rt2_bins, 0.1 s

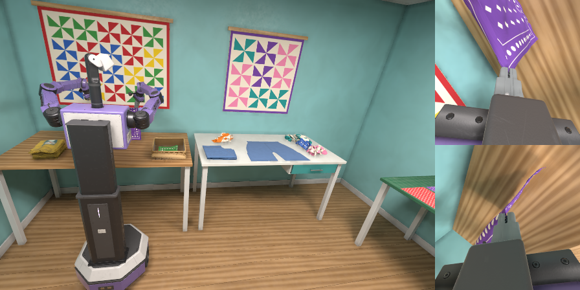R 697 -108 380, 29 30 -91, -63 -65 -42, 2. L 692 228 380, 30 -29 -91, -65 63 -42, 1. Base. Camera -1305 -464 881, 90 -20 -39, -17 -98 9

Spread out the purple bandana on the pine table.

0 128 128 128 128 128 128 243 128 128 128 128 128 128 255 128 128 128
